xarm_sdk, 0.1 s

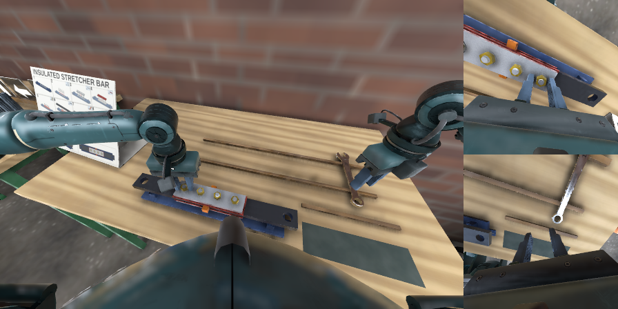R 330 -330 127, 0 0 -100, 26 -97 0, 34. L 352 137 76, 0 0 -100, 5 100 0, 28. Base. Head 0 46. Camera 110 0 454, 70 0 -72, 0 -100 0
right.set_servo_cartesian([330.4, -329.7, 127.1, -180.0, -0.1, 14.9])
right.set_gripper_position(263)
left.set_servo_cartesian([352.3, 136.6, 76.2, 179.8, -0.1, 177.2])
left.set_gripper_position(215)
base.move(0.0, 0.0, 0.0)
head.move(0.1, 45.9)

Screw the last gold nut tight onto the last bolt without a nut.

right.set_servo_cartesian([330.7, -329.4, 127.1, -180.0, -0.1, 14.9])
left.set_servo_cartesian([352.2, 136.6, 76.2, 179.9, 0.4, 204.2])
base.move(0.1, 0.0, 0.0)
